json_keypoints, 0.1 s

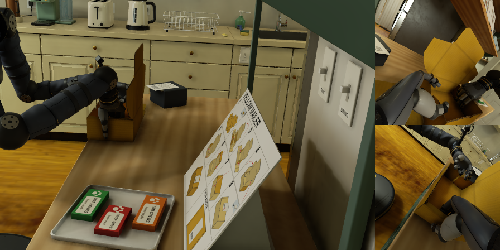R 501 -43 882, 1 -12 -99, 1 99 -12, 3, tips 16 34 122, 17 52 123, 4 53 122, -12 54 120, -27 52 108. L 502 167 934, -1 -97 -23, -99 3 -12, 47, tips 24 -21 124, 24 -79 125, 10 -86 125, -10 -41 61, -21 -39 55. Base. Camera 752 -1356 1425, 1 94 -35, 100 1 5
{"right": {"points": [500.1, -28.6, 1001.1, 501.2, -54.9, 883.5, 501.5, -31.9, 880.6], "thumb": [15.9, 34.1, 122.3], "index": [17.3, 52.1, 123.3], "middle": [3.7, 52.5, 122.4], "ring": [-12.2, 54.2, 119.7], "little": [-26.6, 52.3, 108.2]}, "left": {"points": [502.6, 284.0, 960.8, 468.9, 168.3, 929.6, 535.0, 166.1, 937.5], "thumb": [24.0, -21.1, 123.8], "index": [23.6, -79.0, 125.3], "middle": [9.8, -86.3, 124.9], "ring": [-9.9, -40.8, 60.7], "little": [-21.2, -39.3, 55.5]}, "base": [0.0, 0.0, 0.000]}

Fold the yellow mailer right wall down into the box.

{"right": {"points": [503.3, -24.1, 980.4, 503.4, -54.2, 863.8, 503.6, -34.5, 860.4], "thumb": [19.9, 66.0, 107.2], "index": [19.8, 36.6, 116.3], "middle": [4.3, 46.9, 120.2], "ring": [-12.2, 54.8, 119.7], "little": [-26.7, 52.8, 109.0]}, "left": {"points": [505.2, 283.0, 949.9, 468.4, 167.5, 919.0, 539.0, 164.9, 926.0], "thumb": [15.0, -14.8, 124.6], "index": [23.6, -80.3, 125.5], "middle": [6.8, -81.3, 124.9], "ring": [-10.2, -41.7, 59.5], "little": [-21.3, -40.2, 54.0]}}
